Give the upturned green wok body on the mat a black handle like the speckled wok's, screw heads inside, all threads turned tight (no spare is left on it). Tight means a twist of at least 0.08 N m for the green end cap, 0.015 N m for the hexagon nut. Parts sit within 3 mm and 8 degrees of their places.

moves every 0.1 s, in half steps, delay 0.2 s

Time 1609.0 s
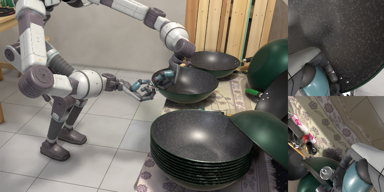C528 R518678620591460509541590482000t524548633i527570636m509555579e389638544 L519678620414544474470416455000t524454634i527432635m509446585e520614730

R500500500i501493496m500501500
hold
Rt500502499i501496498
Rt500501500i500501500m500499500
Rt500499500m500499500
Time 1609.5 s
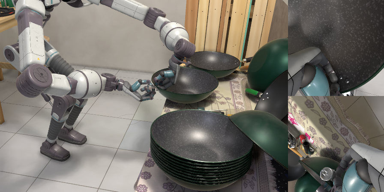C528 R518678620591460510541590484000t525549632i527570636m509556578e389637544 L519678620414544474470416455000t524454634i527432635m509446585e520614730

Ri500501500
Rt500498500i500501500
Rt500497500i500502500m500500502
Rt500496501m500499507
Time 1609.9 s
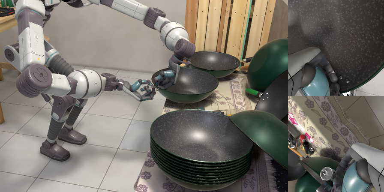C528 R518678620591460510541590484000t525548632i527571636m509555579e389637544 L519678620414544474470416455000t524454634i527432635m509446585e520614730

Rm500501508
Rt500497501m500500507
Rm500500507
R500500500493504497500m499499506e509500504
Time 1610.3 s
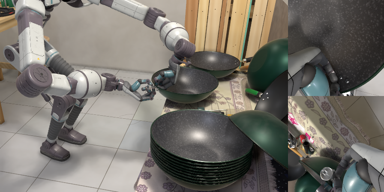C528 R518678620591460510541590484000t524545633i527573636m509555586e389637544 L519678620414544474470416455000t524454634i527432635m509446585e520614730

R500502498480510494500
R500502498469514490500
R498504500465516491500m500500501
R500502500467518488500
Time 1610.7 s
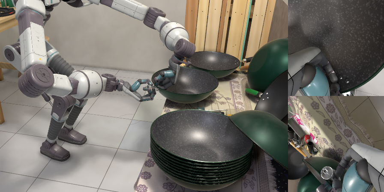C528 R517678619590458510543583466000t524544633i527573636m508554592e391639546 L519678620414544474470416455000t524454634i527432635m509446585e520614730

R502500500467518488500
R502500500467518488500
R502500502467516488500e524524528
R502502502467516488500
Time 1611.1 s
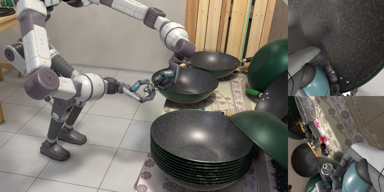C528 R517678619588454510543570444000t524544633i527573636m508554593e395645552 L519678620414544474470416455000t524454634i527432635m509446585e520614730

R504500501467518488500
R502500500476514491500
R500500500489506496500
R500500500498502498500
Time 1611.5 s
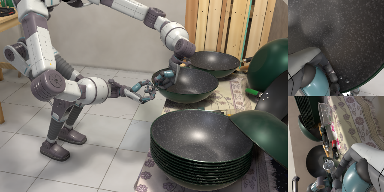C528 R518678619586450511540552425000t524544633i527573636m508554593e399650557 L519678620414544474470416455000t524454634i527432635m509446585e520614730

hold
hold
Rt500503500i500496500
Rt499505500i500495500
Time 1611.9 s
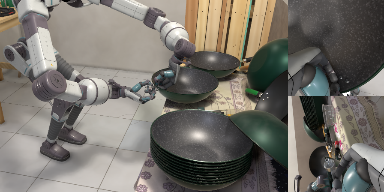C528 R518678619586449511540551424000t524544633i527573636m508554593e399650558 L519678620414544474470416455000t524454634i527432635m509446585e520614730

Rt500505500i501495500
R500500500t500504500i500500499
Rt500504500
Rt500501499i500496498
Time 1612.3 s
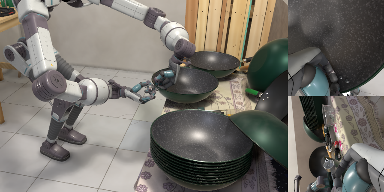C528 R518678619586449511540551424000t524548633i527571636m508554593e399650558 L519678620414544474470416455000t524454634i527432635m509446585e520614730

Rt500502498i501492497m500500497
Rt501504497i502490496m500499496
R500498500507496503500t501505497
R498498502522490508500m500500496
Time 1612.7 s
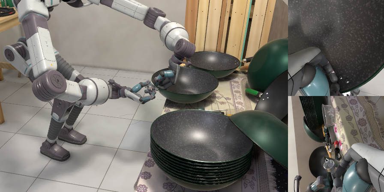C528 R518678619586450511540551424000t524548633i527570636m508554590e399650558 L519678620414544474470416455000t524454634i527432635m509446585e520614730

R498496502531486510500t501506496m500500496e487478474
R498498502533484510500i501492496m500500496
R498498500533482510500m500500496
R498498500533482512500
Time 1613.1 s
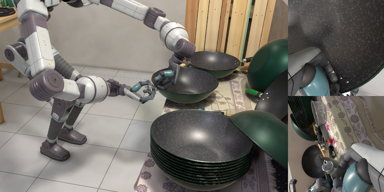C528 R518678619587452509543567439000t524548633i527570636m508554586e397646554 L519678620414544474470416455000t524454634i527432635m509446585e520614730

R498496500533484512500m500500496
R498496500533484512500
R498498500533482512500t501506497m500501497
R498498500533482512500e484466471
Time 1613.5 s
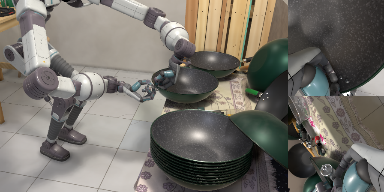C528 R518678619590457509543583464000t524548633i527570636m508554581e392641548 L519678620414544474470416455000t524454634i527432635m509446585e520614730

R498498500526486509500
Rm500501499
hold
hold
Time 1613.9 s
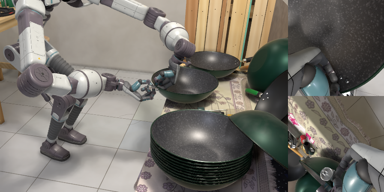C528 R518678620591461510541590484000t524548633i527570636m508555579e389637544 L519678620414544474470416455000t524454634i527432635m509446585e520614730

Rt501505498i501494497
Rt500502499i500498499
Rt500499500i500501500
hold
Rt500498500i500501500
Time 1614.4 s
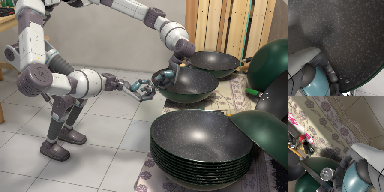C528 R518678620591461510541590484000t524548633i527570637m508556579e389637544 L519678620414544474470416455000t524454634i527432635m509446585e520614730

Rt500498500i500502500
Rt500497500i499504500m500499502
Ri500503499m500499507
Ri500501499m500498509
Rm500499509
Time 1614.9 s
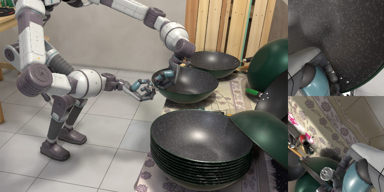C528 R518678620591461510541590483000t524545633i527574636m508555581e389637544 L519678620414544474470416455000t524454634i527432635m509446585e520614730

R500500500498502498500m500500507
R500500500487506495500m500500503
R500502500474512491500m500501503
R498502500467516490500
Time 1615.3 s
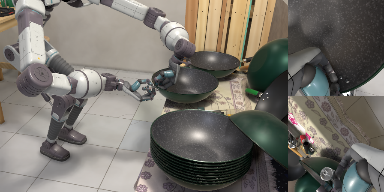C528 R518678619591460510541589481000t524544633i527574636m508554591e390638544 L519678620414544474470416455000t524454634i527432635m509446585e520614730

R498502500467518488500
R500502498467518488500
R502502500467516488500e524524528
R502502500467518488500
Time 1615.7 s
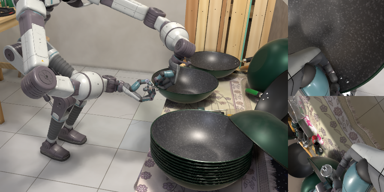C528 R517678619589456510544578456000t524544633i527574636m508554593e393643550 L519678620414544474470416455000t524454634i527432635m509446585e520614730

R502500502467518488500
R502502502467516490500
R502500500469516490500
R502500500482510493500
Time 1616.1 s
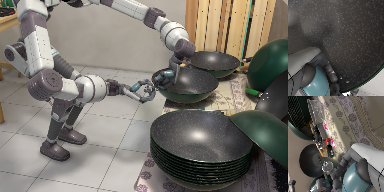C528 R518678619587451511542558430000t524544633i527574636m508554593e398648555 L519678620414544474470416455000t524454634i527432635m509446585e520614730

R502500500495504497500
hold
R500500500500500500500
Rt500501501i500498500 Lt501497499
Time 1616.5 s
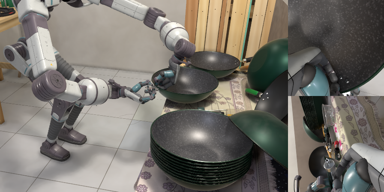C528 R518678619586450511540551424000t524544633i527574636m508554593e399650558 L519678620414544474470416455000t524454634i527432635m509446585e520614730

Rt500504501i500495500 Lt500499500i500501500
Lt500501500i500499500
Rt500505500i501495500
Rt500504499i500500499 Lt500502500i500498500
Rt500500499i500498498 Lt500502500
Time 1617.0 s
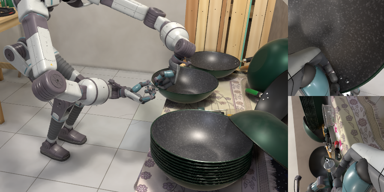C528 R518678619586450511540551424000t524547634i527571637m508554593e399650558 L519678620414544474470416455000t524454634i527432635m509446585e520614730

Rt501503498i501495497m500500498 Lt500504500i499496500
Rt501505497i501492496m500499496
Rt501506496i501491496 Lt500504499i499496500
Rm500500496 L500500500t500501500
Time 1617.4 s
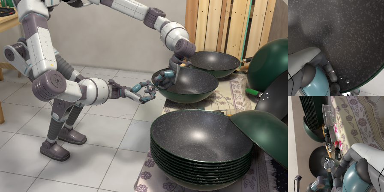C528 R518678619586450511540551424000t524547634i527571636m509554590e399650558 L519678620414544474470416455000t524458634i527428635m509446585e520614730

Rm500500496
Rm500500496 L502498502t500498500
Ri501493496m500500496 L504498501
L504498501m500500502
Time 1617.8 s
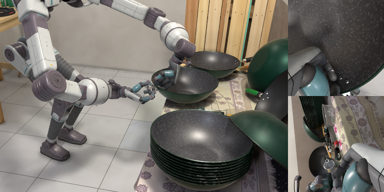C528 R518678619586450511540551424000t524547633i527570636m509554585e399650558 L520678620414544474470416455001t524458634i527426635m509446585e520614730

Rm500500496 L502496502500500502500i500501500m500500505
L501492504497498507500m500500506
Rm500500497 L497490505496494509500
Rm500501498 L497494505m499500503
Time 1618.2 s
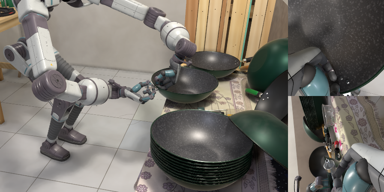C528 R518678619586450511540551424000t524547633i527570636m509554581e399650558 L520677620413542474472415456000t524457634i527427635m509446590e520614730

L498496502498498502500
hold
hold
R498498502513494505500
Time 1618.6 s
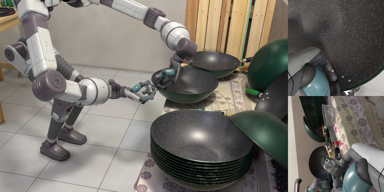C528 R518678619586450511540551424000t524547633i527570636m509555580e399650558 L520676621413539471476413456000t524457634i527427635m508446592e520615732

R496498503528488509500e490482480
R495498503535484509500
R496498503533484512500
R498498500533484512500
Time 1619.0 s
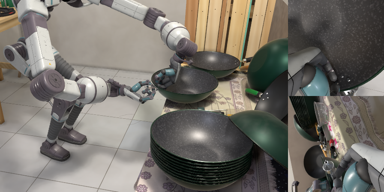C528 R517678619587452509543565437000t523547633i527570636m509555580e397647554 L520676621413539471476413456000t524457634i527427635m508446592e520615732

R498498500533482512500 L500500500
R498498500533482512500
R498498500533484510500
R498498498533484510500
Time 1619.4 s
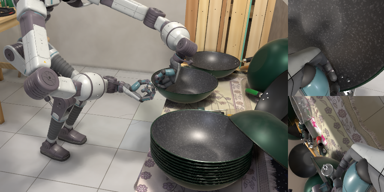C528 R517678620590457509543581461000t523547633i527570636m509555580e393642549 L520676621413539471476413456000t524457634i527427635m508446592e520615732

R498498500531484510500e484468471
R500498498520488506500
hold
hold
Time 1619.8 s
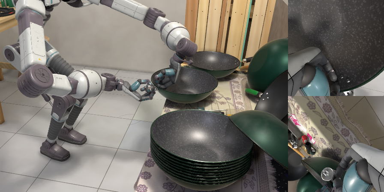C528 R517678620591460509541590484000t523547633i527570636m509555580e389637544 L520676621413539471476413456000t524457634i527427635m508446592e520615732

R500500500
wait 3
Rm500501499
Rt501503499i501497499
Rt500499500i500501500m500499500
Rm500499501
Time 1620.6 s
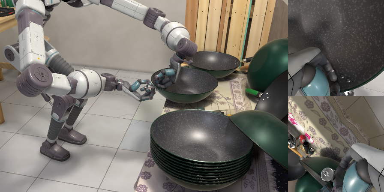C528 R517678620591460510541590484000t523547633i527570636m509556579e389637544 L520676621413539471476413456000t524457634i527427635m508446592e520615732

hold
Rt500497500i499503500m500500504
Rm500500507
Ri500502500m500499509
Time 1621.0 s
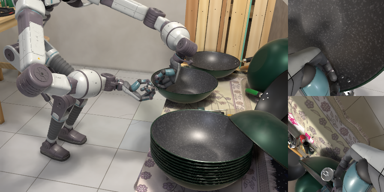C528 R517678620591460510541590484000t523546633i527571636m509555580e389637544 L520676621413539471476413456000t524457634i527427635m508446592e520615732

Rm500500508
R498500500491506498500m500500506
R496502501478512494500t501499501m500500503
R494504501470516492500m500500502
